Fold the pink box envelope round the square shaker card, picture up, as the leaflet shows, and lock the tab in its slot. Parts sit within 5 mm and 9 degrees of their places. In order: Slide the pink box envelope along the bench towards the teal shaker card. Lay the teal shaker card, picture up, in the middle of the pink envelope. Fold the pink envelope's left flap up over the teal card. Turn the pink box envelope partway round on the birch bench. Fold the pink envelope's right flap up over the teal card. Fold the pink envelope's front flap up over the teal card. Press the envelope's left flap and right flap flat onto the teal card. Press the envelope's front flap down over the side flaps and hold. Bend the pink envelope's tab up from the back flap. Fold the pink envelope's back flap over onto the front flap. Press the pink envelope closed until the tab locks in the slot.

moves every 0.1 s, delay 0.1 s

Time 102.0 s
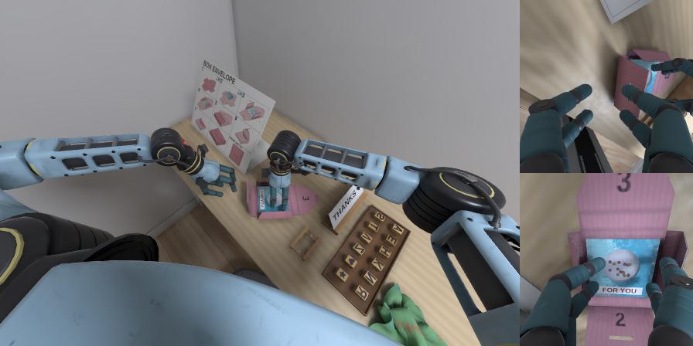C555 R515630326500600507503507400063t519492631i519571629m481560631r481482635e579563281 L473618321545589505588454509035t519526631i519475631m481475631r481526631e384549283

R501515499
R500513499r500504499
Rr500503499
Rr500503499
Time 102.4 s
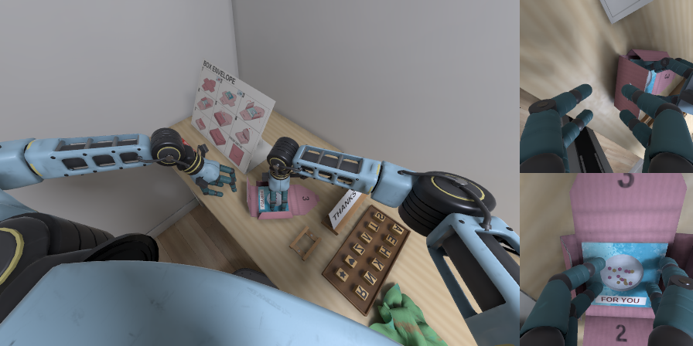C555 R515636326500600507503507400063t519492631i519571629m481560631r481488633e578566280 L473618321545589505588454509035t519526631i519475631m481475631r481526631e384549283

R501501498
Rm500499501
Rm500498501r500501499
R501500499t500496500r500498500
Rt500497499r500498500
Rt500492502r500494502
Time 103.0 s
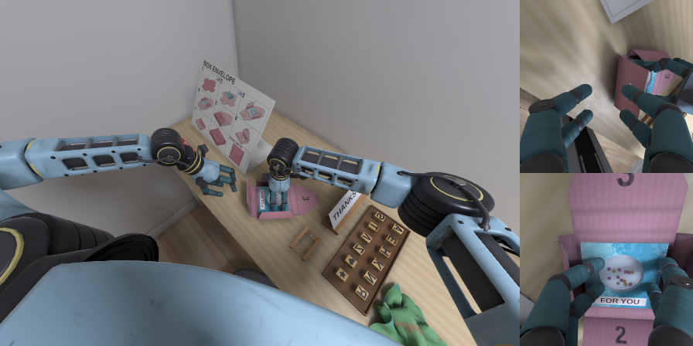C555 R515637326500600506503506400065t519490631i519571629m481560631r481490632e578566280 L473618321545589505588454509035t519526631i519475631m481475631r481526631e384549283

Rt500491503r500494502
Rt500491503r500494502
Rt500490502r500494501
Rt500490502r500494501
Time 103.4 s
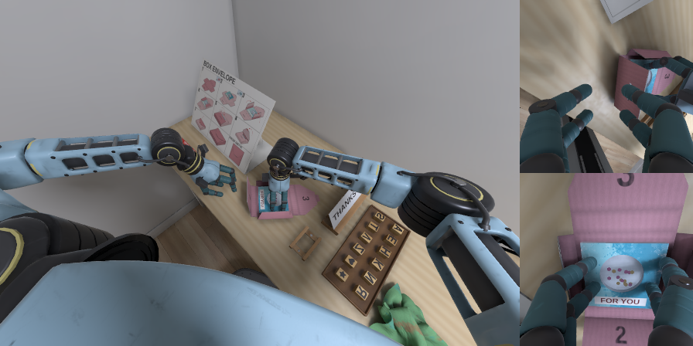C555 R515637326500600506503506400075t519480634i519571629m481560631r481484634e578566280 L473618321545589505588454509035t519526631i519475631m481475631r481526631e384549283

Rt500490501r500494501
Rt500490501r500494501
Rt500490501r500494501
Rt500490500r500494501
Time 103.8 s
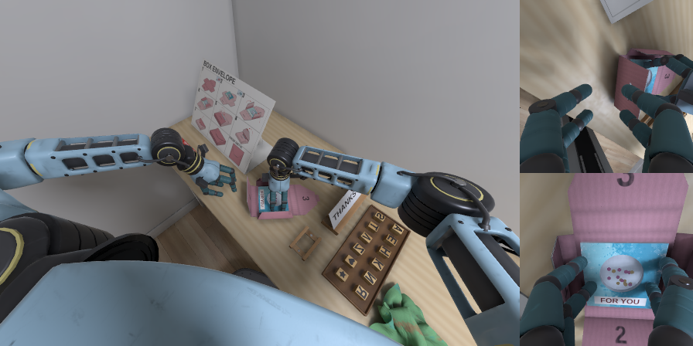C555 R515637326500600506503506400086t519469635i519571629m481560631r481479635e578566280 L473618321545589505588454509035t519526631i519475631m481475631r481526631e384549283

Rt500490500r500494501
hold
hold
hold
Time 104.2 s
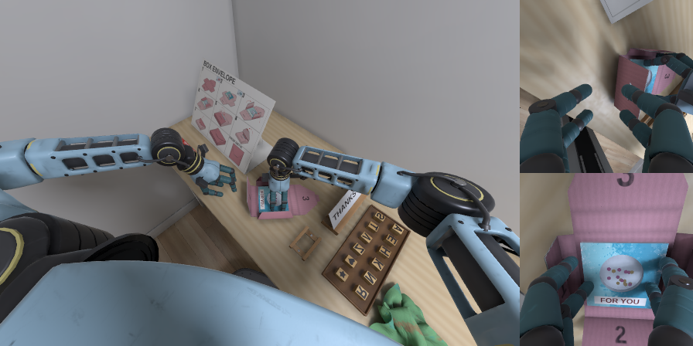C555 R515637326500600507503507400098t519457636i519571629m481560631r481475636e578566280 L473618321545589505588454509035t519526631i519475631m481475631r481526631e384549283

hold
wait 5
R501501499499500500500
R501502500498500500500
R500503500497500500500t500490499r500494501
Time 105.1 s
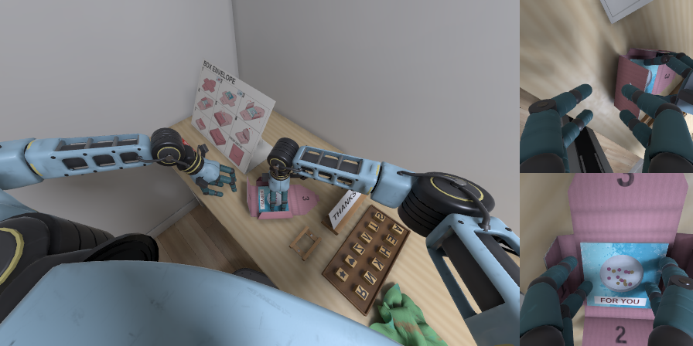C555 R516637326500600506503506400099t519456636i519571629m481560631r481473636e578566280 L473618321545589505588454509035t519526631i519475631m481475631r481526631e384549283

R500503500496500500500
R501504500496500499500t500490498r500494500
Rt500490497
Rt500490497
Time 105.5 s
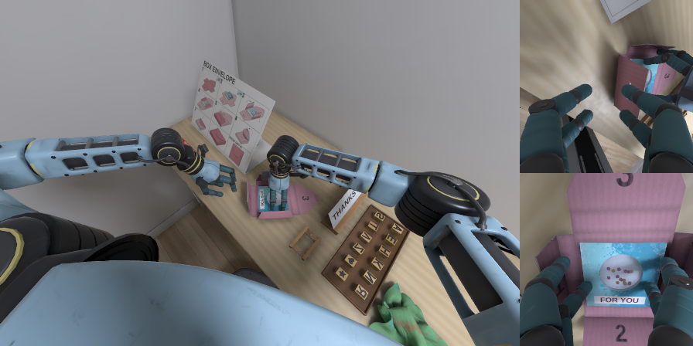C555 R515637327499600503503503400108t518447635i519571629m481559632r481473635e576566281 L473618322545589505588454509035t519526631i519475631m481475631r481526631e384549284

Rt500490497
R501504499t500490497
Rt500490496
Rt500490496
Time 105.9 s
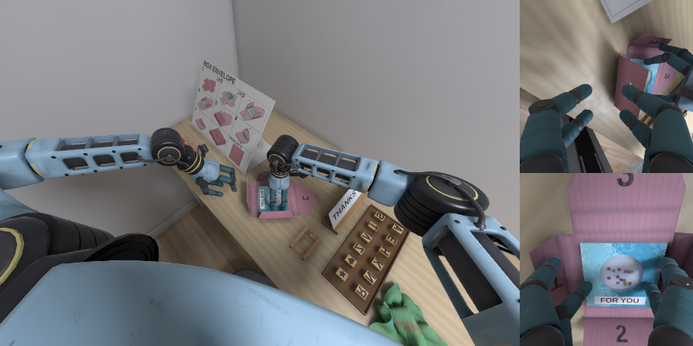C555 R515637327500600503503503400112t518435631i519571629m481559632r481473635e576566281 L473618322545589505588454509035t519526631i519475631m481475631r481526631e384549284

Rt501491496
hold
hold
Rt500501501
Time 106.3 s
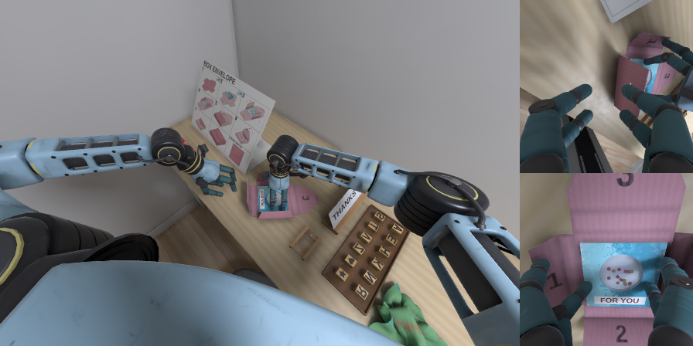C555 R515637327500600503503503400112t519425627i519571629m481559632r481473635e576566281 L473618322545589505588454509035t519526631i519475631m481475631r481526631e384549284

R501504499498500500500t499503502
R501503500493500499500t499504503
R501502501488500499500t499503502
R501501502485500499500t500502501
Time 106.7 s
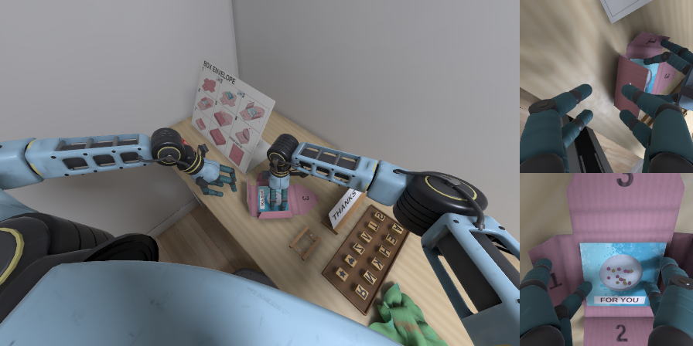C555 R515636327499600501503501400112t519428629i519571629m481559632r481473635e576566281 L473618322545589505588454509035t519526631i519475631m481475631r481526631e384549284

R501500502484500499500t500498499
R501501500487500499500t500498498
Rt500498498
Rt500498499
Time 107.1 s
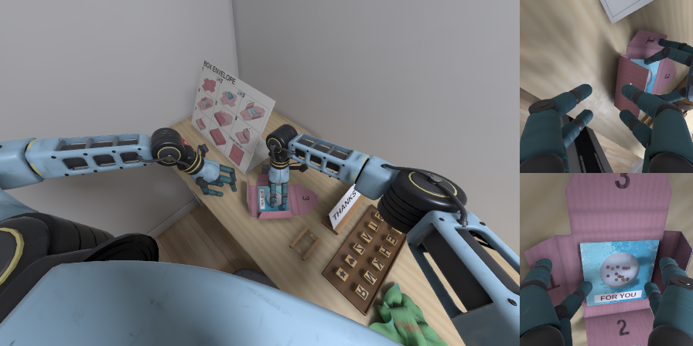C555 R516635328500599484503484401112t518428628i519571629m481559632r481473635e569566283 L473618322545589505588454509035t519526631i519475631m481475631r481526631e384549284

Rr500494500
hold
Rr500494500
hold
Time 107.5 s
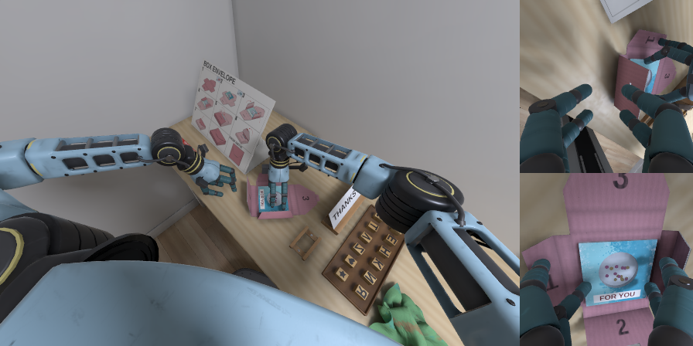C555 R515635327500599483503483402112t518426628i519571629m481559632r481472634e568566283 L473618321545589505588454509035t519526631i519475631m481475631r481526631e384549284

hold
hold
R501499498506499499500t500500499
R501495496512500500500t500499499
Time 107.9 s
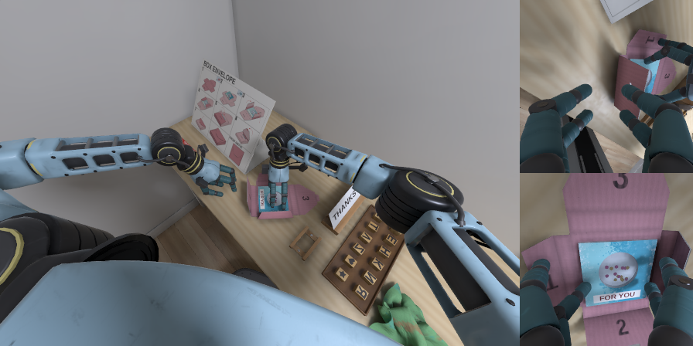C555 R515635327500599483503483401112t518426628i519571629m481559632r481472634e568566283 L473618321545589505588454509035t519526631i519475631m481475631r481526631e384549284

R503487494512500504500r500494500
R505481492508500508500r500494500
R508479490505500511500r500494500
R511481488503500512500r500494500
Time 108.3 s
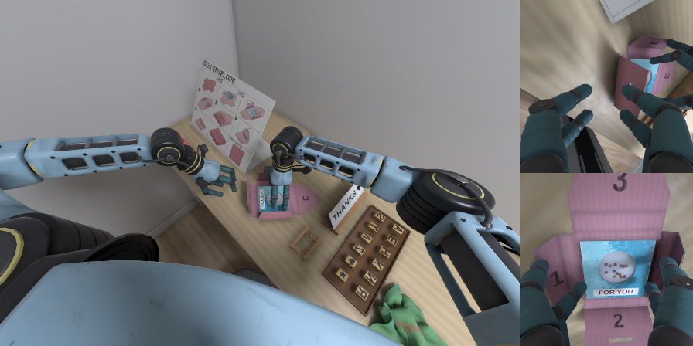C555 R516631326495600496504496400112t518425627i519571629m481559632r481465634e577565281 L473618321545589505588454509035t519526631i519475631m481475631r481526631e384549283

R512485486502500512500r500494500
R512489486502500511500r500494500
R509494490501500508500r500494500
R505497494r500494500
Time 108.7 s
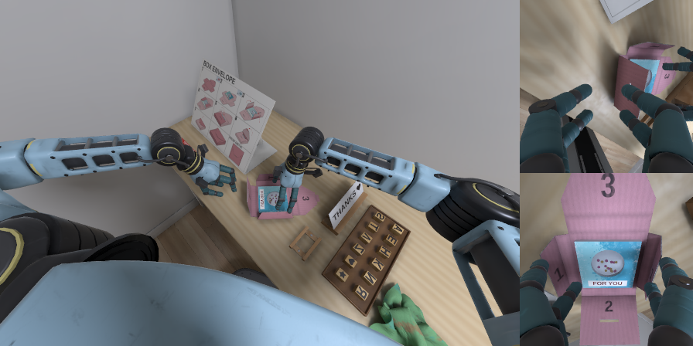C555 R519626322482598499504500400112t518425627i519571629m481559632r481458634e589565276 L473618321545589505588454509035t519526631i519475631m481475631r481526631e384549283

R502499497500500502500r500494499
Rr500494499
Rr500494499
Rr500494499
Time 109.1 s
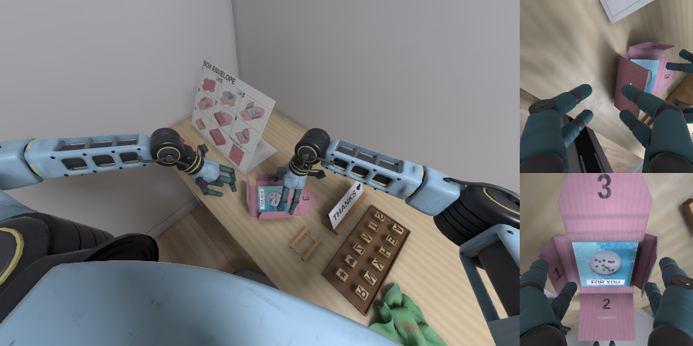C555 R520626321479598499504500400112t518425627i519571629m481559632r481451634e592565274 L473618321545589505588454509035t519526631i519475631m481475631r481526631e384549283

Rt500498498i500506495m500518493r500472491
Rt500485489i500519487m500531484r500462483
Rt500481486i500523484m500530484r500466483
Rt500486490
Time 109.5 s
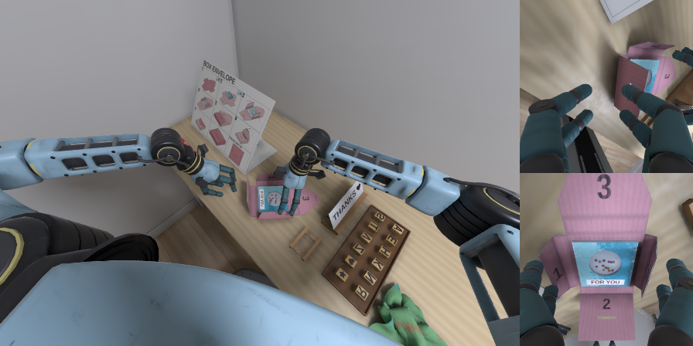C555 R520626321479598499504500400112t518416621i519581622m481579623r481422624e592565274 L473618321545589505588454509035t519526631i519475631m481475631r481526631e384549283

Rt500493495i500509493m500511492r500488492
hold
hold
hold
hold
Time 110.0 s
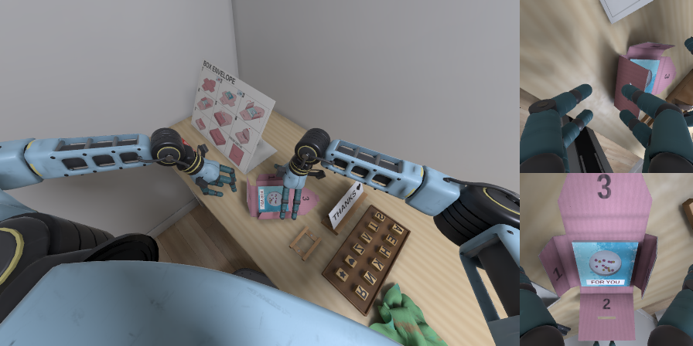C555 R520626321479598499504500400112t518405613i519594613m481595613r481405613e592565274 L473618321545589505588454509035t519526631i519475631m481475631r481526631e384549283

R500503501 L503504498500501498500
R500507503 L505509498500502495500
R500514504 L506514497501502492500
R500519503 L507516497501502491500
R500522502 L508518497501502491500
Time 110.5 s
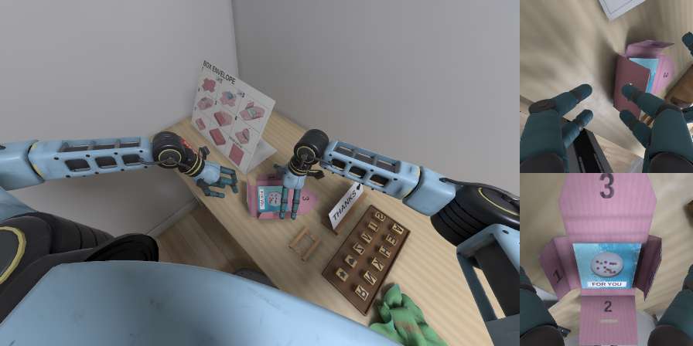C555 R520628322479598499504500400112t518406613i519594613m481595612r481405613e591566275 L475621321550587504586450508035t519526631i519475631m481475631r481526631e384549283

R500524500 L508518497501502492500
R501523499 L508517496501502492500
R501521499 L507517497501502491500
R501517499 L507515497501503491500
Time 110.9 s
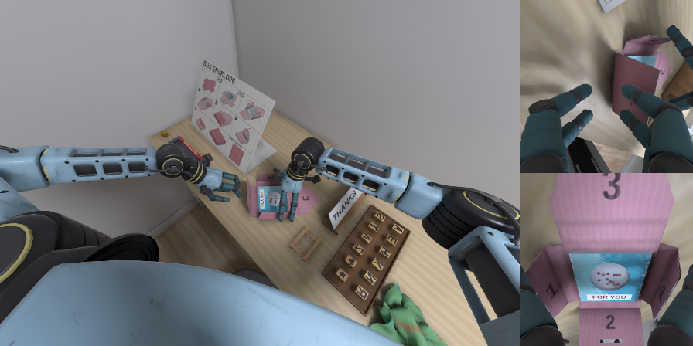C555 R520636323479598499504500400112t518405613i519594613m481595612r481405613e589570274 L477627320558581504581442506035t519526631i519475631m481475631r481526631e384550285

R500513499 L506513497501503492500
L504508498501502494500
Rr500501501
L501501499500500499500
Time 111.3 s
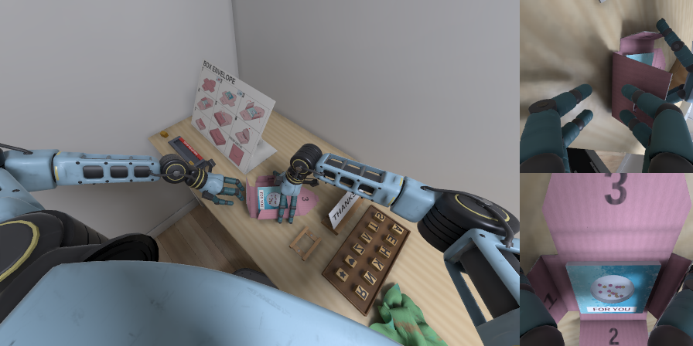C555 R520641323479598500504501400112t518405612i519595613m481595612r481403611e588572274 L480632320566575502575434502035t519526631i519475631m481475631r481526631e385552286

Rt500502501r500503502
R501502498
Rr500505503
Ri500499501r500503501
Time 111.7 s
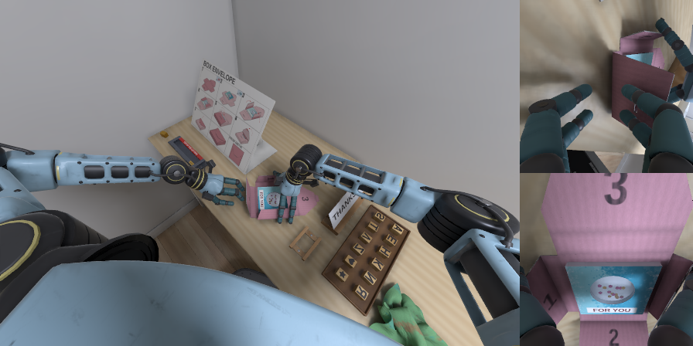C555 R520641323479598500503501400112t519407614i519595612m481595612r481405612e588572274 L480632320567575502575433502035t519526631i519475631m481475631r481526631e385552287

Rt500506503i500492506m500493505r500501500
R500500497t500513508i500486509m500486509r500497497
R500495497t500513508i500499500r500494496
R501494497t500497499i500504497m500488508
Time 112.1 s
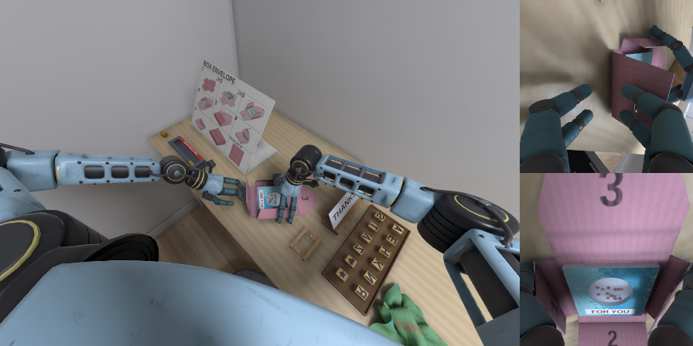C555 R520641323479598499504500400112t519416620i519590616m481589617r481412618e588572274 L480632320567575502575433503035t519526631i519475631m481475631r481526631e386552287

R501494496t500501500i500499501m500501500r500504503
R501494496t500504501i500492505m500499501r500511507
R500494497t500506503i500490507m500497502r500511508
R500494497t500505503i500491506m500494504r500509506
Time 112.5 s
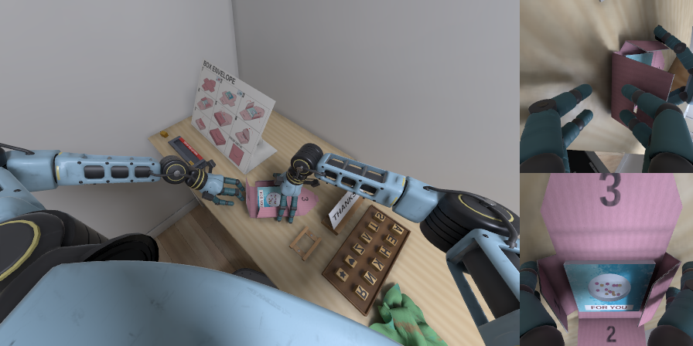C555 R520639322479598499504500400112t519419621i519588618m481583621r481412618e589571274 L480632320567575502575433503035t519526631i519475631m481475631r481526631e385552287

R500495497t500504502i500495503r500506503
R501496497t500505503i500495503m500494503r500506503
R501497497t500506503i500495502m500493502r500507502
Rt500506504i500494503m500493503r500507503
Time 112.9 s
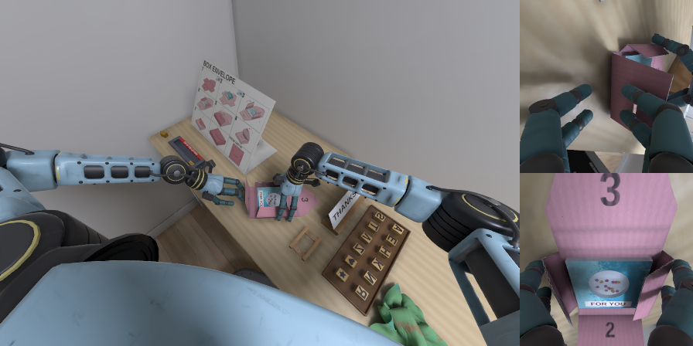C555 R520638321479598499504500400112t519424624i519580623m481577625r481422624e590570274 L480632320567575502575433503035t519526631i519475631m481475631r481526631e385552287

Rt500506503i500492503m500494502r500506502
Ri500494503r500504502
Rt500504502i500495502
Rt500504502i500495502m500497502r500503502
